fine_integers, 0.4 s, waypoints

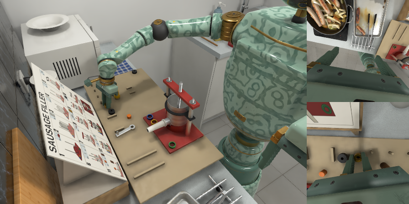R 602 -392 80, 20 6 -98, 26 -97 0, 21. L 477 324 412, 0 0 -100, 0 -100 0, 110. Base. Camera 741 336 730, -35 -65 -67, -88 48 -1
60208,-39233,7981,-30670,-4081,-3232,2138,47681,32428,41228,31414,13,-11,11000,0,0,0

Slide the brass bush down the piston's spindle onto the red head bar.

52514,-30839,17723,-29247,-9417,-2734,20,47657,32443,41239,31414,13,1,11000,3,13,1
